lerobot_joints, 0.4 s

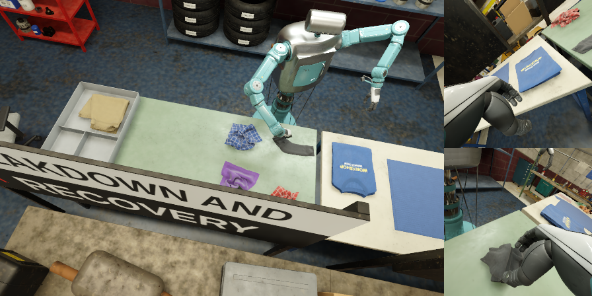R joints 86 57 -110 80 130 -56 -67, 437 -299 71, -25 -2 -97, 25 96 -8, 57, tips 15 11 124, 21 83 126, 4 83 125. L joints -35 123 25 125 61 -37 67, 462 279 223, 0 0 -100, -98 19 0, 44, tips 15 -18 124, 21 -76 125, 4 -76 126. Torso joints 355. Base. Camera 1135 -1037 1585, -42 19 -89, 32 95 5
{"right_j1.pos": 86.3, "right_j2.pos": 56.5, "right_j3.pos": -110.0, "right_j4.pos": 80.3, "right_j5.pos": 129.5, "right_j6.pos": -56.1, "right_j7.pos": -66.6, "right_grip.pos": 59, "right_thumb_x.pos": 14.8, "right_thumb_y.pos": 11.1, "right_thumb_z.pos": 124.3, "right_index_x.pos": 21.1, "right_index_y.pos": 82.7, "right_index_z.pos": 125.5, "right_middle_x.pos": 4.0, "right_middle_y.pos": 83.1, "right_middle_z.pos": 125.3, "left_j1.pos": -35.1, "left_j2.pos": 123.2, "left_j3.pos": 25.4, "left_j4.pos": 125.0, "left_j5.pos": 61.5, "left_j6.pos": -36.8, "left_j7.pos": 66.7, "left_grip.pos": 45, "left_thumb_x.pos": 14.9, "left_thumb_y.pos": -17.6, "left_thumb_z.pos": 124.3, "left_index_x.pos": 21.5, "left_index_y.pos": -76.0, "left_index_z.pos": 125.4, "left_middle_x.pos": 4.0, "left_middle_y.pos": -76.4, "left_middle_z.pos": 125.5, "t1.pos": 354.6, "forward.pos": 0.0, "left.pos": 0.0, "turn_left.pos": 0.0}

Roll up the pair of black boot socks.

{"right_j1.pos": 92.3, "right_j2.pos": 64.1, "right_j3.pos": -115.8, "right_j4.pos": 94.5, "right_j5.pos": 119.7, "right_j6.pos": -42.2, "right_j7.pos": -49.9, "right_grip.pos": 62, "right_thumb_x.pos": 14.8, "right_thumb_y.pos": 9.2, "right_thumb_z.pos": 124.3, "right_index_x.pos": 21.1, "right_index_y.pos": 83.4, "right_index_z.pos": 125.5, "right_middle_x.pos": 4.0, "right_middle_y.pos": 83.7, "right_middle_z.pos": 125.3, "left_j1.pos": -35.3, "left_j2.pos": 123.2, "left_j3.pos": 25.4, "left_j4.pos": 124.9, "left_j5.pos": 61.4, "left_j6.pos": -36.7, "left_j7.pos": 66.8, "left_grip.pos": 46, "left_thumb_x.pos": 15.0, "left_thumb_y.pos": -17.3, "left_thumb_z.pos": 124.3, "left_index_x.pos": 21.4, "left_index_y.pos": -75.2, "left_index_z.pos": 125.3, "left_middle_x.pos": 4.1, "left_middle_y.pos": -76.0, "left_middle_z.pos": 125.5, "t1.pos": 355.0, "forward.pos": 0.1, "left.pos": 0.0, "turn_left.pos": 0.0}
